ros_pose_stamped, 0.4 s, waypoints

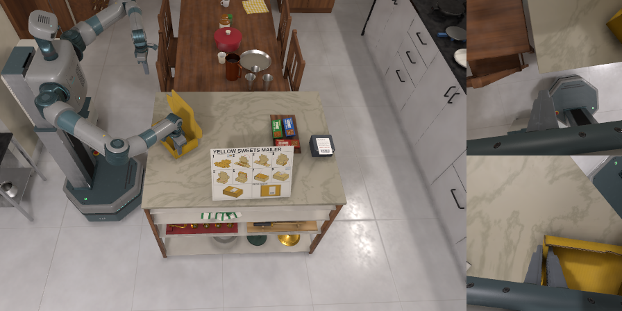R 644 -252 53, 0 0 -100, -60 80 0, 9. L 436 263 185, 0 0 -100, 0 -100 0, 0. Base. Camera 859 -1394 1637, 5 57 -82, 100 -4 3
right_pose: {position: {x: 0.6442, y: -0.2519, z: 0.0534}, orientation: {x: 0.317, y: -0.948, z: 0.002, w: 0.001}}
right_gripper: {position: 0.0087}
left_pose: {position: {x: 0.4358, y: 0.2628, z: 0.1851}, orientation: {x: -1.000, y: 0.001, z: -0.001, w: 0.001}}
left_gripper: {position: 0.0000}
base: {forward: 0.0000, left: 0.0000, turn_left: 0.000}

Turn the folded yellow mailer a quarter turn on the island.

right_pose: {position: {x: 0.6837, y: -0.2839, z: 0.0532}, orientation: {x: 0.477, y: -0.879, z: 0.001, w: -0.003}}
right_gripper: {position: 0.0000}
